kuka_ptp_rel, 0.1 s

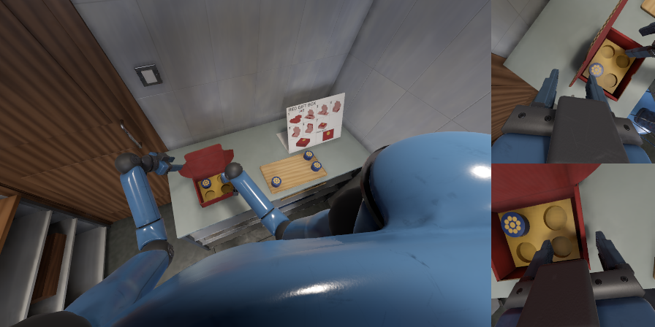R joints -18 2 97 -6 -78 15, 516 -94 98, 38 3 -93, 6 -100 0, 76. L joints 3 17 100 30 -94 -60, 602 137 247, 37 -47 -80, -88 -46 -13, 50. Torso joints 785. Base. Camera 95 -25 897, 50 -19 -84, -35 -94 0

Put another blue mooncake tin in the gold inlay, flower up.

R: PTP_REL {A1 3.29, A2 -1.93, A3 1.81, A4 1.26, A5 0.34, A6 -3.30}
